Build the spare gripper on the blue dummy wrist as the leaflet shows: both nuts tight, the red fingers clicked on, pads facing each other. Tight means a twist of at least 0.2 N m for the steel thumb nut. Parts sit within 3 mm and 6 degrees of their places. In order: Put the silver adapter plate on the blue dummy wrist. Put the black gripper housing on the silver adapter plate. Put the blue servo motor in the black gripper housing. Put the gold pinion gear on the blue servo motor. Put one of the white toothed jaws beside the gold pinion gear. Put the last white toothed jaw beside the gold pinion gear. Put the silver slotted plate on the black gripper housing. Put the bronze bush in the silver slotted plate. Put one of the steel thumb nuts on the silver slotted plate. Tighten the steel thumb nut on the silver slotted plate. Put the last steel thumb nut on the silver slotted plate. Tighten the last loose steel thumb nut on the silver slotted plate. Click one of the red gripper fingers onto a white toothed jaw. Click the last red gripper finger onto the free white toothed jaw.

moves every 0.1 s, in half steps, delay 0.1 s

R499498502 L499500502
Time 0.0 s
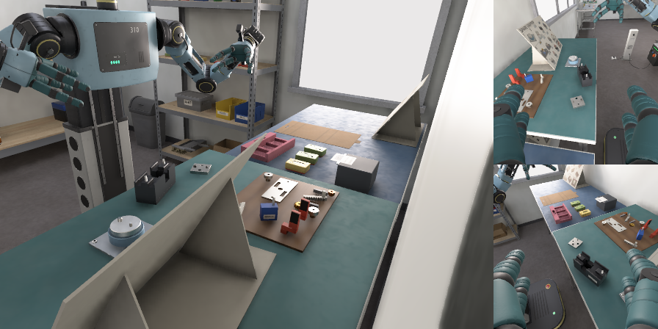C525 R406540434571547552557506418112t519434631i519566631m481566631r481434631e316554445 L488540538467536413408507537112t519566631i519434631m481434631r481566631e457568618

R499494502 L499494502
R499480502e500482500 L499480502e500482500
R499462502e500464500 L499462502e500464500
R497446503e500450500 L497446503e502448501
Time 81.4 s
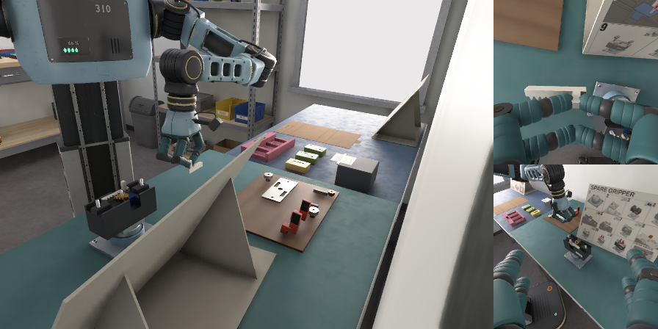C525 R373526377585547522522506403112t519434631i519566631m481566631r481434631e294539422 L465578414497600491465491407002t519509608i519491609m481494607r481505607e508532486

L385486421504522504500
L401496417507520505500
L422506423511516504500
L440514432513514505500
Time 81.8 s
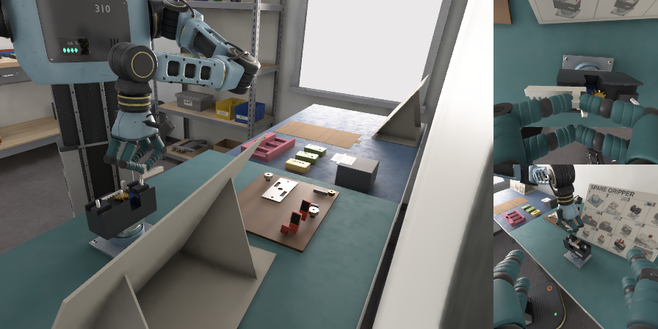C525 R373526377585547522522506403112t519434631i519566631m481566631r481434631e294539422 L445576400494600496454494412002t519509608i519491609m481494607r481505607e496533465

L459520449511510504500
L473524464508506503500
L487518482
L496510493
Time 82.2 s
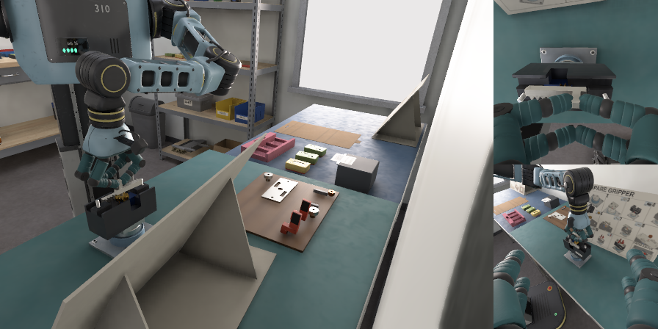C525 R373526377585547522522506403112t519434631i519566631m481566631r481434631e294539422 L437580391493600504449500414002t519509608i519491609m481494607r481505607e483531453

hold
hold
hold
hold
L501506502506502499500
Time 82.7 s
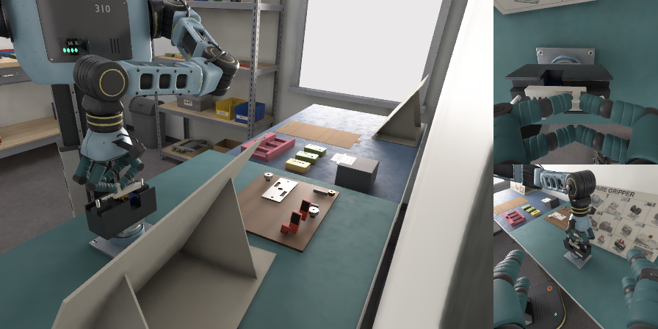C525 R373526377585547522522506403112t519434631i519566631m481566631r481434631e294539422 L437581391493600504449500414002t519509608i519491609m481494607r481505607e483531453

L502514504511502499500
L500516504510502497500
L500514504
L500512504
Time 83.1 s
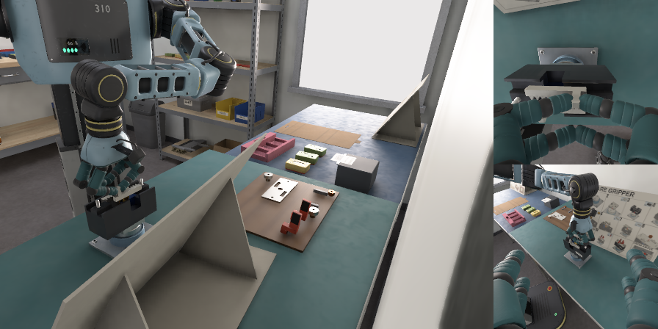C525 R373526377585547522522506403112t519434631i519566631m481566631r481434631e294539422 L437583391493599509448504415002t519509608i519491609m481494607r481505607e481531452

L502512504
L501512502
L501510502
L501510502
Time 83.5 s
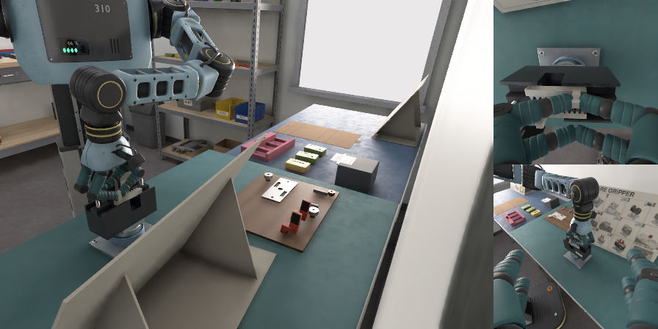C525 R373526377585547522522506403112t519434631i519566631m481566631r481434631e294539422 L438585391494599509448505415002t519509608i519491609m481494607r481505607e480532452

L499510503
hold
L500502504
hold
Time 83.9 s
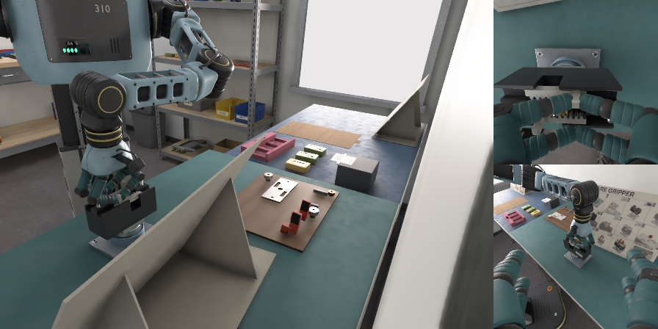C525 R373526377585547522522506403112t519434631i519566631m481566631r481434631e294539422 L437587391494599509448505415002t519509608i519491609m481494607r481505607e480533452

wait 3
Lt500496498i500507495m500505497r500495497
Lt500499499i500503498m500502499r500498499
Lt500501500i500499500m500499500r500501500
Lt500503500i500497500m500497500r500503500
Lt500505500i500495500m500495500r500505500
Lt500509500i500492499m500491500r500509500
Lt500506501i500494500m500491501r500509501
